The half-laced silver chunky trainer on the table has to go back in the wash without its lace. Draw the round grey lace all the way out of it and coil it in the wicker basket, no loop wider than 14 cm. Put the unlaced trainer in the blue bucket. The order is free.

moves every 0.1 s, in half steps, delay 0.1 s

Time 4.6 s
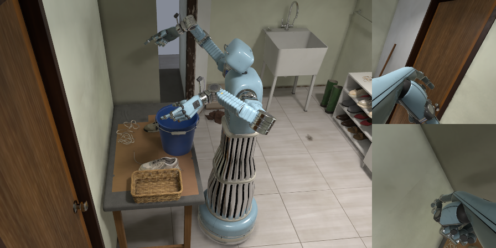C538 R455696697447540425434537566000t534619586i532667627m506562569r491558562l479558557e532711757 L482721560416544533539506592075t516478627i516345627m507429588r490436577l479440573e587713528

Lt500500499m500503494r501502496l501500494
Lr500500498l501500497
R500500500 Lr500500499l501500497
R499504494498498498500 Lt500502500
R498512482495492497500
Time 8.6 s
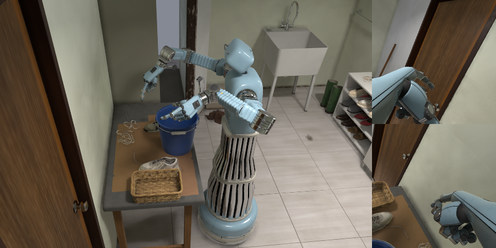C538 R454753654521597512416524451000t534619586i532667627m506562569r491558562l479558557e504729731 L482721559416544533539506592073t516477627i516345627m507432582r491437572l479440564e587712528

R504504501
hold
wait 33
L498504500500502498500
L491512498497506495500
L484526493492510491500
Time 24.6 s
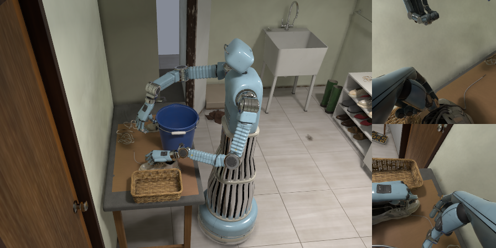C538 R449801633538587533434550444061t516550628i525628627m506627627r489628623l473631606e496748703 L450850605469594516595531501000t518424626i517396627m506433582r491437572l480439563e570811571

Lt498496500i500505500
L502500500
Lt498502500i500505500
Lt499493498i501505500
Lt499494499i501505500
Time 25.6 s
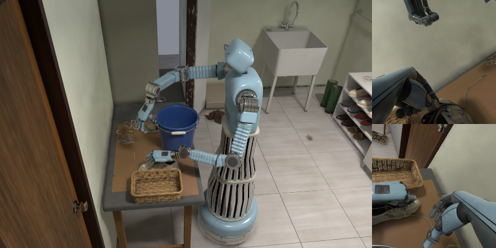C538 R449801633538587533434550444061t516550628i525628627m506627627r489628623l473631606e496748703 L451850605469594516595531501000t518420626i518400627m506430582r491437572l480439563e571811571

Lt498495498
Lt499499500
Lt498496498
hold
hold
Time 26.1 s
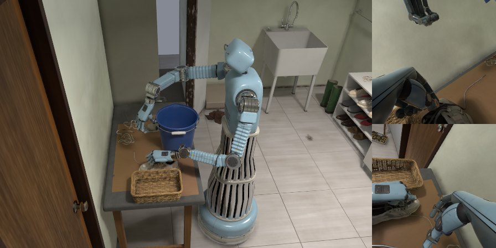C538 R449801633538587533434550444061t516550628i525628627m506627627r489628623l473631606e496748703 L451850605469594516595531501000t518420626i517400627m507430582r491437572l480439563e571811571

Lt498500500
Lt498505501
hold
hold
Lt498498500
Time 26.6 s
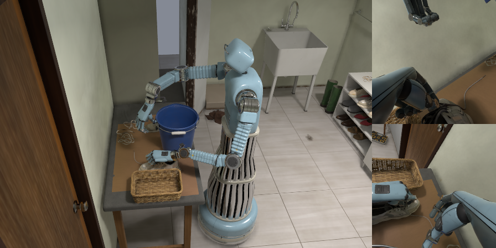C538 R449801633538587533434550444061t516550628i525628627m506627627r489628623l473631606e496748703 L451850605469594516595531501000t518423626i517400627m507432582r491437572l480439563e571811571

Lt498496499
Lt498497499
Lt498499499
Lt498498499
Lt498503500
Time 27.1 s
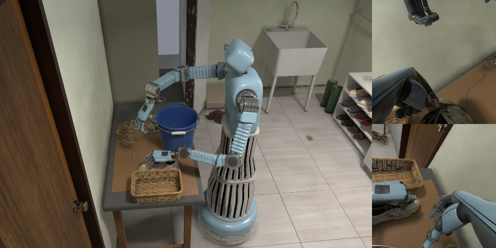C538 R449801633538587533434550444061t516550628i525628627m506627627r489628623l473631606e496748703 L451850605469594516595531501000t518422626i517400627m507431582r491437572l480439563e571811571

Lt498501500
Lt498498500
hold
Lt498498500
Lt498496498
Lt499493498
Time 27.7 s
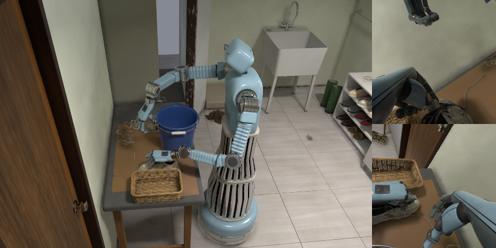C538 R449801633538587533434550444061t516550628i525628627m506627627r489628623l473631606e496748703 L451850605469594516595531501000t518421627i517400627m507430582r491437572l480439563e571811571

L500498500t498494498
L500496500
L500492500
L498490500502500500500
L498490500504502501500t498498500i500502500
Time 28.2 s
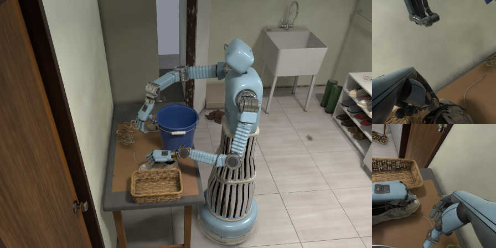C538 R449801633538587533434550444061t516550628i525628627m506627627r489628623l473631606e496748703 L451849605470594516595531501000t518419626i517399627m507430582r491437572l480439563e571811570

L498488498504502501500t499492497i502510497m501501497r500500497l501500498
L500490498506502499500t499496498i501505500m500501500r499500500l501500500
L500490500t498495498i500504501
L498492500502500502500t499495498i500503500m500501499r500500501
Lt499488495i501511496m501501496r500500496l500500497
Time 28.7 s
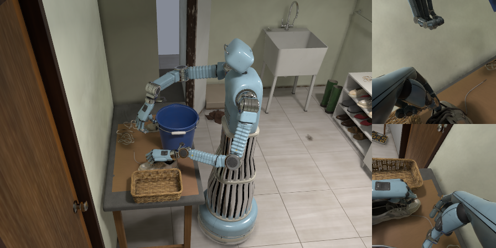C538 R449801633538587533434550444061t516550628i525628627m506627627r489628623l473631606e496748703 L450847605469593520595531501000t518418626i518403628m506431582r490437572l479439563e570810568

Lt500482492i503519492l501500496
Lt500482492i503519493
Lm500501496r500500496l501500496
R504500497500502500500t500492500i500508500m500509501r500508500l500508500 L502498500502502500500m500501496r500500496
R514506487500508500500t500482499i500517500m500518501r500515499l500518500 L500498498508504500500t500480490i497519493m500501496r500500496l501500497
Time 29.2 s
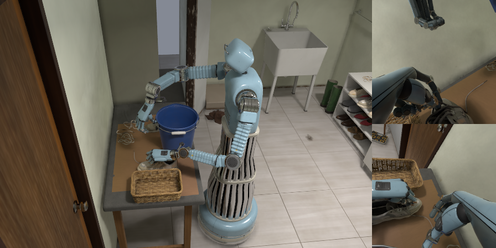C538 R449801633538587532434550444064t516549628i525629628m506629627r489630623l473633606e496748703 L450847605470593521595531500000t518415624i527409626m507429580r491438565l479439557e570810567

R528514476502514498500i500516500m500517500r500514499 L499496496515508501500i495517494r500500496l501500497
R544522463503520495500r500510500 L499496494519510502500i497519493m501501496l500500497
R552528455503526495500r500505500 L498496492523510502500t503480490i503522491r499500496l500500497
R557530450503530495500 L498496492523510502500l500499497
R558530452503530493500 L498496492523510502500r499499498
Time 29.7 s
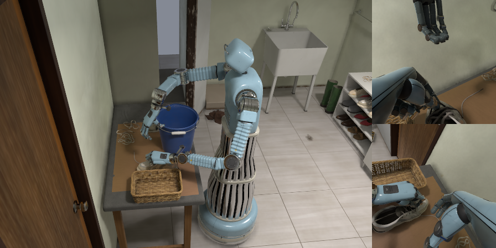C538 R461807622547584525425554461096t516533627i525645628m506645627r489646622l472649606e496752696 L450846604470587540594533498000t516415624i519407628m506429580r491438560l479439552e567804559

R553530457501528496500 L499498494521510502500r500498498l500499498
R546532464502526498500 L499498494515508501500
R542538473500524500500 L499498496
R537544480498522502500 Lr499498499
R533552489499522506500 L500498502500500500500
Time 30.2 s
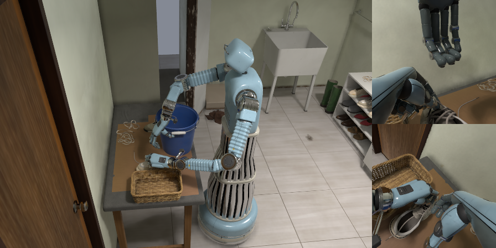C538 R474817613553584513419555481096t516532627i525645628m506645627r489646622l472649606e498759689 L449846603472582551594534497000t516415624i519407628m506429580r491436558l478438551e564799554

R527554495500522508500
R524556495498520509500
R520552498498518509500e511528496 L502498500
R518546500499516506500
R514536499499512506500
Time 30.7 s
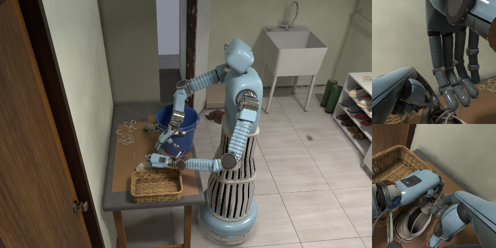C538 R480832611548588502412548497097t516532627i525645628m506645627r489646622l472649606e502768687 L449846603472582551594534497000t516415624i519407628m506429580r490435557l478438551e564799554

R508518500
hold
hold
hold
R498504498
R498510498
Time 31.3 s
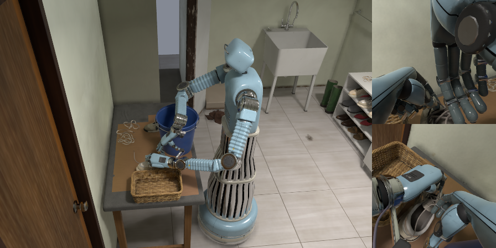C538 R481835611547588501412547499097t516532627i525645628m506645627r489646622l472649606e502770687 L450846603472582551594534497000t516415624i519407628m506429580r490435557l478438551e564799554

R500512498
R500510498
R500512498
R500512498m501499500
R502508500m502499500
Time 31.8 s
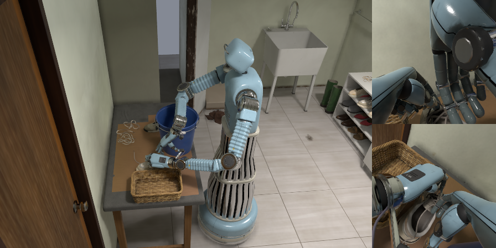C538 R480837610546589501411546499096t516532627i525645628m505646627r489646622l472649606e503771686 L450846603472582551594534497000t516415624i519407628m506429580r490435557l478438551e564799554

R504504499500500498500i499501499
hold
Rm503499501
L500494500
R502506500i498502500 L496484499500502500500
R504508499i498503500 L493472493500504498500
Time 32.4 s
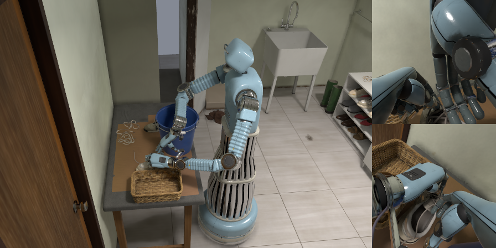C538 R480838610546589501411546499096t516532627i526644627m505645627r489646622l472649606e503771686 L449845603472582551594534496000t516415624i519407628m506429580r490435557l478438551e563798553

Rm504500501 L490466492498506498500
Ri497504499 L490462492498506500500
Ri497504499 L490462492500506500500m501501496
Ri497505499 L490462492500506498500
Rm505500502 L490458490498506498500
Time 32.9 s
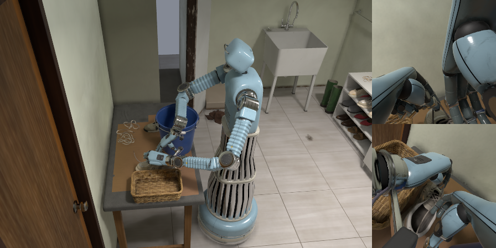C538 R480837610545589501411545499096t516532627i526643628m505646627r489646622l472649606e503771686 L448838601477583551594532491000t516416625i519407628m506430580r490435557l478438551e558789546

Ri496505499m505499502 L490454490498506498500
Ri496506498m505498502 L488454490500506500500
Rm505496502 L488460490500504500500
Rm505494502 L493470493
hold
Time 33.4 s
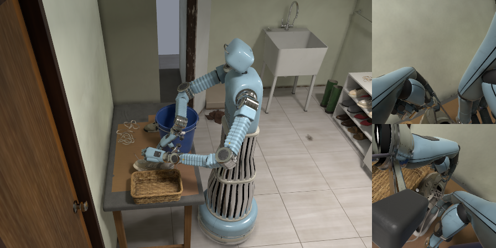C538 R479837610544590501410544499098t516532627i525645628m506650627r489646622l472649606e503771686 L446830600480584550594530487000t516416625i519408628m506430580r490435557l478438551e554780541

Ri496505498m505492502 L495486497500502502500
Rm506492502
R506512499m506491501
Ri496506498m506490501
Rm506489501 L497486496
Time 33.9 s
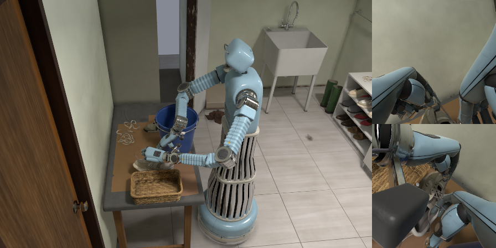C538 R479837610543590502410543499098t516532627i525645628m506649627r489646622l472649606e503771686 L446830600480584550594531486000t516416625i519408628m506430580r490435557l478438551e553779541

Ri496506497
Rm505489501
hold
Rm505489502
Rm505489502
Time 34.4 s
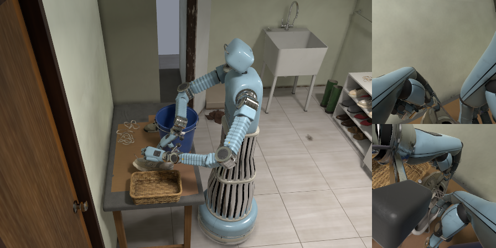C538 R479838610544590502410544499097t516532627i525645627m506647626r489646622l472649606e503771686 L446830600480584550594531486000t516416625i519408628m506430580r490435557l478438551e553779541

hold
Rm505489502
hold
Ri495506499m505488503
R506506501 L497494496
R506498501 L497498496
R506488499m505488502 L498502498500500500500
R502482502499500494500 L496504499500504498500
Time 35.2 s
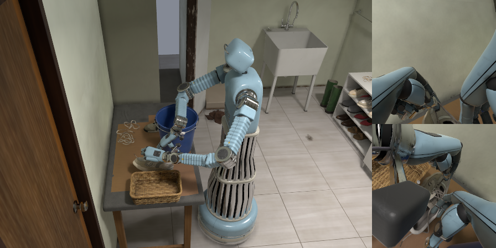C538 R480836610545589502411545498096t516532627i525646628m507644628r489646622l472649606e503770686 L445830600480584551594531486000t516416625i519407628m506430580r490435557l478438551e553779541

R496474503499496494500m504490501 L494506499499508496500
R491464504499492494500i495504498m503493501 L490510500497512495500
R487458505501490494500i495502498m503497500 L486512503497514495500
R485454505501488494500i495499499m502501500 L486512501499514494500
R482452503501486494500i496497500m502503500 L488516500499514494500
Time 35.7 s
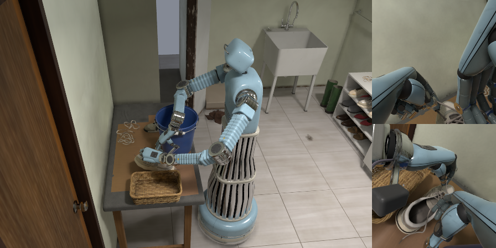C538 R478828611549587505413549492095t516532627i524651626m509636629r489646622l472649606e500765688 L443832600488585552593528476000t516416625i519407628m506430580r490435557l478438551e541768542

R483452505501486494500i497496501m502505500 L488516500497510495500
R483452505499488496500i498495501m501507499e487466507 L490516502497506496500
R484456503499488496500i498494501m501509499 L492514500
R488464502500490498500i498492501m501509498 L494516499
R494480501500496500500i499492502m500509499 L493516497
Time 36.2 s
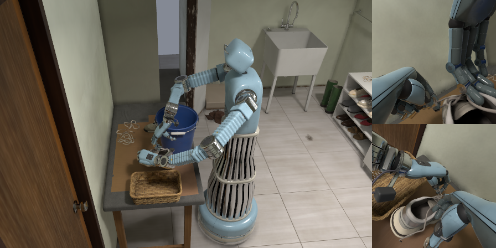C538 R473816612553584512418554481097t516532627i523650626m508640628r489646622l472649606e498757689 L440837600494586552592525469000t516416625i519407628m506430580r490435557l478438551e534767547

Ri499491502m500508498 L493518497
R502498500500500500500i499491502 L492518500
Ri501499501m499500500 L494512499
Ri502503500m499497501
Rm499497501 L500500500
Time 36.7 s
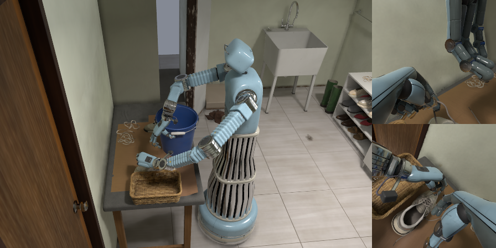C538 R473814612553584513419555481097t516532627i523642628m508648627r489646622l472649606e498757689 L438841600494586551592524470000t516416625i519407628m506430580r490435557l478438551e532769550

Rm499498500
hold
Ri500501500
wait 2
Rt517510501i501511497m500505501r500501500
Rt547537493i502524492m500525499r499508499l499502498
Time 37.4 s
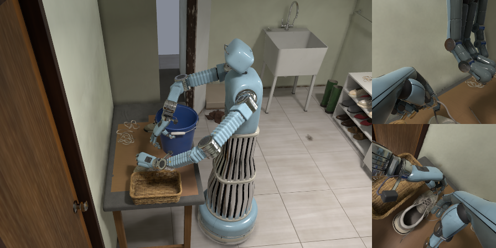C538 R473814612553584513418555481097t526537628i525652626m506649628r488647622l472649606e498757689 L438841600494586551592524470000t516416625i519407628m506430580r490435557l478438551e532769550

Rt559564472i503547473m499551486r497534491l494509493
Rt539580447i503542470m498558472r495543484l488520481
Rt499572442i502530471m498540472r494543474l486521477
Rt484544461m499520478r495524479l490513484
Rt486517485m500505492r497511486l495507490
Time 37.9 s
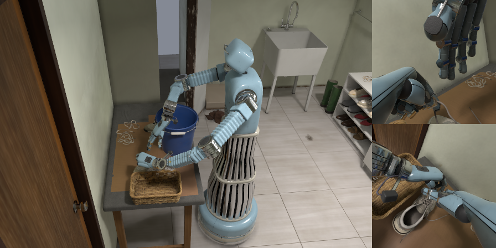C538 R473814612553584513418555481058t570633566i529702591m505713598r482700598l458671583e498757689 L438841600494586551592524470000t516416625i519407628m506430580r490435557l478438551e532769550

Rt492504500i501497505m500492509
Rt493496511i502486519m500435542r501472526l500492510
Rt486491518i503478526m501370521r506401537l507450534
Rt478486518i503475526m501366465r509363491l519399516
Rt478488512i502483516m499418434r508393440l521398468
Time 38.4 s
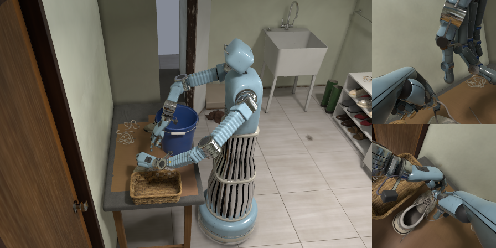C538 R473814612553584513419555481000t550628581i532681616m506586619r487603628l454615614e498757689 L438841600494586551592524470000t516416625i519407628m506430580r490435557l478438551e532769550

Rt484491505i501490508l525442444
Rt493495502i499491506l508486460
Rt497497500m500500495r500499494l499498485
R502502500t499499499r500500498 L500498500500502500500
R505514495499506504500t500500501i500499501l500500498 L504500499500506500500
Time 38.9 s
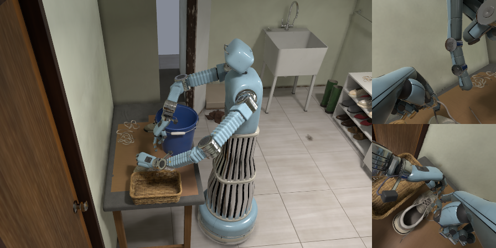C538 R473815612553584513418555481000t534619585i532667627m506563570r491558564l479557558e498757688 L438841600495586551592524469000t516416625i519407628m506430580r490435557l478438551e532769550

R510528490500512510500t500500501 L505502497498508500500
R513536485500514512500 L507502493498510500500
R517542482501516514500 L509500492498514500500
R517544482499518515500 L509502494498514500500
R515544483499516515500 L509502494498510500500
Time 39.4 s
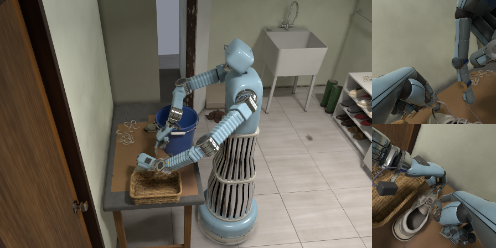C538 R476825608544589505411545493000t534619586i532667627m506563569r491558563l479558557e500763684 L440842598500587550588524459000t516416625i519407628m506430580r490435557l478438551e530768552

R512542487500512512500 L505500497500506500500
R509542492500508508500
R505538495
R502534502500502500500
R502528502e505508495
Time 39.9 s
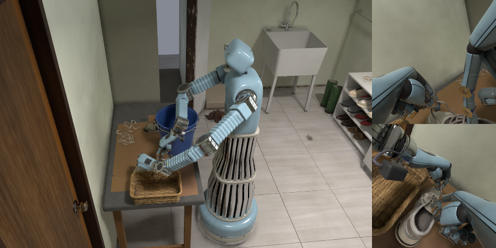C538 R478837606539592502408539499000t534619586i532667627m506563569r491558563l479558557e503770681 L441842597501586550587524457000t516416625i519407628m506430580r490435557l478438551e529768552

R502526500
R500524500
R500522502
R502522502
R502522500
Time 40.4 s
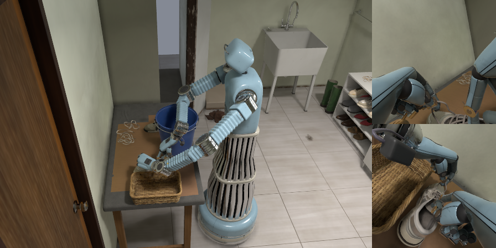C538 R478843606539592502408539499000t534619586i532667627m506563569r491558563l479558557e505773680 L441842597501586550587524457000t516416625i519407628m506430580r490435557l478438551e529768553

R502522500
R502520502
R502512502
hold
hold
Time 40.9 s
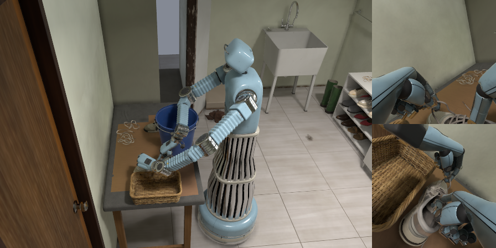C538 R478847606539592502408539499000t534619586i532667627m506563569r491558563l479558557e506775679 L441842597501586550587524457000t516416625i519407628m506430580r490435557l478438551e529768553

hold
R500504500
R500508500
R500506500
R500502502
hold
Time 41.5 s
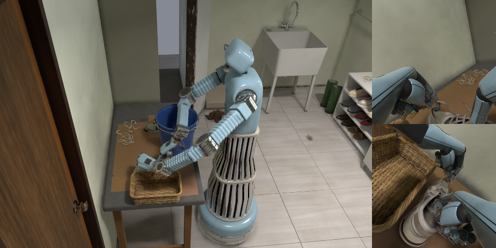C538 R478849605539592502408539499000t534619586i532667627m506563569r491558563l479558557e507775679 L441842597501586550587524457000t516416625i519407628m506430580r490435557l478438551e529768553

hold
R500504500
R500508500
hold
R500508502
R500508502
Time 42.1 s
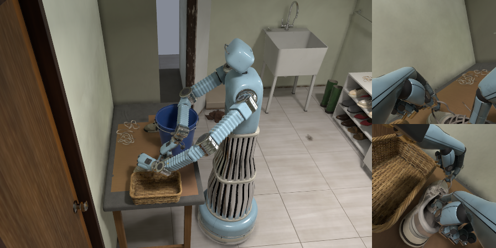C538 R478849605538593502407538499000t534619586i531666628m506563569r491558563l479558557e507776679 L441842597501587550587524457000t516416625i519407628m506430580r490435557l478438551e529768553

hold
R502508502
R502512502i501502499
R504514501
R505514503i502502499
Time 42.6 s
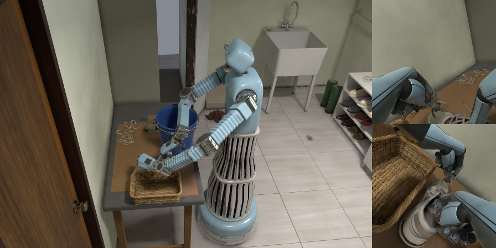C538 R478849605537593502407537499000t534619586i531666627m506563569r491558563l479558557e507776679 L441842597501587550587524457000t516416625i519407628m506430580r490435557l478438551e529768553

hold
hold
L498492500500502500500
L500484498498504502500
Ri502500500 L500482498498504502500
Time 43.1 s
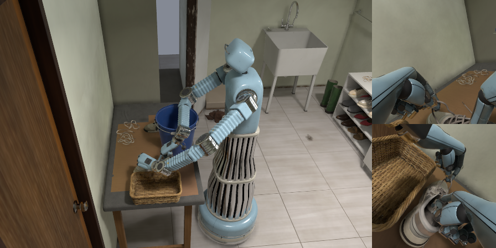C538 R478849605536593501407536499000t534619586i531667627m506563569r491558563l479558557e507776679 L441840597501587550586525455000t516416625i519407628m506430580r490435557l478438551e529766552

L500484500500506500500
L500480498500506500500
Ri502500500 L498478498500504502500
L497476496498504502500
L499476496498506502500
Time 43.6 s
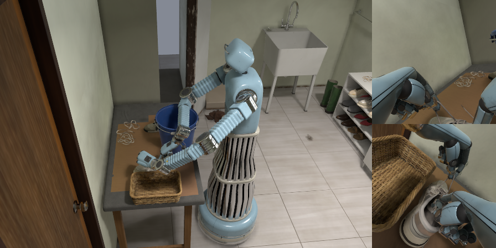C538 R478849605536593501407536499000t534619586i532667627m506563569r491558563l479558557e507776679 L442836597502587549584525452000t516416625i519407628m506430580r490435557l478438551e529763550

L500478498500506502500
L500480498500504500500
L498484498500502500500
L498492498
hold
